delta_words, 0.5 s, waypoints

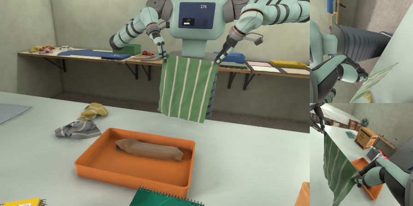R 42 142 907, 25 97 3, 11 0 -99, 0, tips 15 36 105, 19 42 106, 5 28 99. L 268 143 851, -56 81 -18, -10 -28 -95, 0, tips 12 -37 104, 18 -40 105, 4 -39 105. Base. Camera 470, 1 37 93, 100 -3 0

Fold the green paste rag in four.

Rt504538474i495472482m500498498 L right 0 tipaway 0t506467480i496523487m500510494 B500500500
